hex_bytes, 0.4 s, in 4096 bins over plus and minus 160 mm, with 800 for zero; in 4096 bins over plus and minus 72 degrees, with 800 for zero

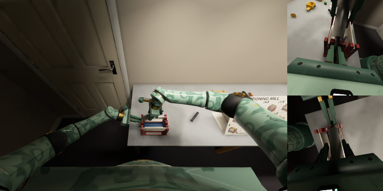R 42 570 307, -18 98 0, -1 0 100, 42. L -35 638 307, 89 46 1, 0 1 -100, 9. Base. Head 0 50. Camera 733, 0 77 64, 100 0 0

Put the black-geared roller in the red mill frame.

8088158038008008009D6800800800800800800FFF800800800800800
